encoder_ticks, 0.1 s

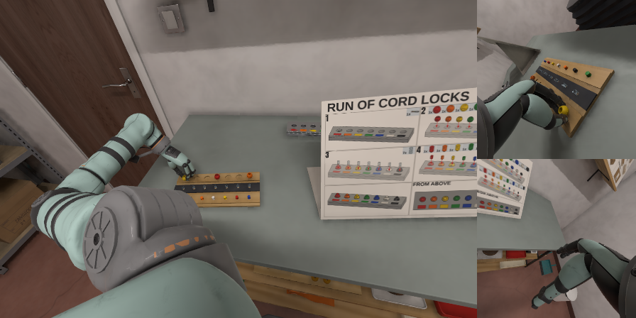R joints 107 83 -68 132 -128 100 -134, 428 -185 278, 0 0 -100, 100 0 0, 81, tips 13 -10 103, 18 89 104, 3 90 105. L joints -45 48 56 91 143 -110 -53, 108 603 25, 0 0 -100, -70 71 0, 10, tips 12 -26 105, 21 -49 106, 6 -49 105. Torso joints 226. Base. Head 62 39. Camera 106 77 516, 26 68 -68, 88 -46 -13
3263,2987,1274,3554,591,3188,519,81,13,-10,103,18,89,104,3,90,105,1537,2596,2681,3079,3676,792,1443,10,12,-26,105,21,-49,106,6,-49,105,226,0,0,2048,2759,2496

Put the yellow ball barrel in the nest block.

3263,2987,1274,3554,591,3187,519,81,13,-10,103,18,89,104,3,90,105,1529,2602,2688,3085,3686,792,1449,0,14,-29,105,20,-46,105,6,-49,105,226,0,0,2048,2758,2496
